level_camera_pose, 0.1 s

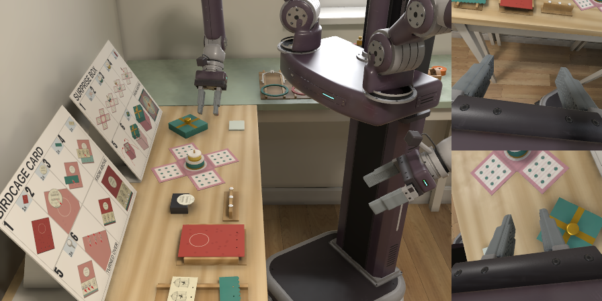R -77 712 1407, -13 77 -62, -98 0 19, 39. L 304 659 886, -82 57 8, 12 4 99, 94. Base. Camera 1592, -2 52 85, 100 3 0
R481678602487577438402500519039 L576665471418557508512504599094 B500500500

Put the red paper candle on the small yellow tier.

R483678615490579439401500516039 L576665472419557508512504599094
